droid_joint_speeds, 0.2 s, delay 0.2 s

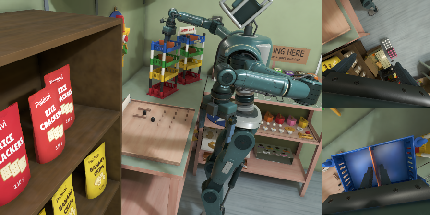R joints 111 63 -98 78 -88 95 33, 518 -453 1180, 15 -5 -99, -32 -95 0, 20. L joints 90 136 -79 120 -84 99 -143, 121 558 1113, 1 0 -100, -79 61 -1, 110. Torso joints 491. Base. Camera 143 1417 1580, 18 -89 -42, -97 -23 7

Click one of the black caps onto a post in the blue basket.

[0.14, -0.11, 0.08, -0.14, 0.03, 0.22, -0.03, 0.82, 0.00, 0.00, 0.00, -0.01, 0.00, 0.00, 0.00, 0.00, 0.000, 0.000, 0.000, 0.00]
